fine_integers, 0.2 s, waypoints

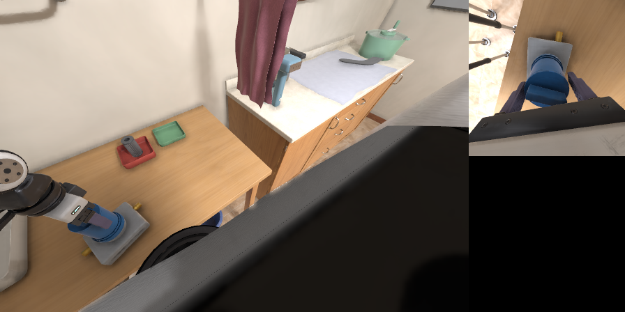R 530 214 142, -1 0 -100, 71 70 -1, 80. Base. Camera 234 -39 561, 53 -32 -79, -52 -85 0
52997,21389,14195,-12104,-28913,44,8028,0,0,0

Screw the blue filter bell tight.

52973,21362,14234,-4487,-31077,3,8028,-5,2,0
